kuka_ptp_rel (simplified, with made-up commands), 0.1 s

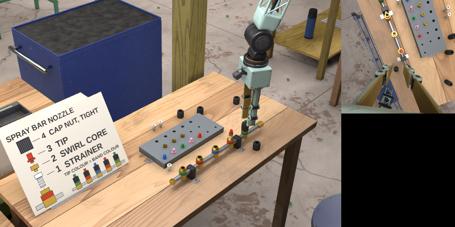R joints -10 38 125 0 17 -6, 642 113 169, 1 0 -100, 29 -96 0, 42. Torso joints 249. Base. Camera 890 1667 1248, 3 -82 -57, -100 -4 0

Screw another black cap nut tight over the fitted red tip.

PTP_REL {A1 0.09, A2 0.11, A3 0.97, A4 0.32, A5 -0.88, A6 -9.03}
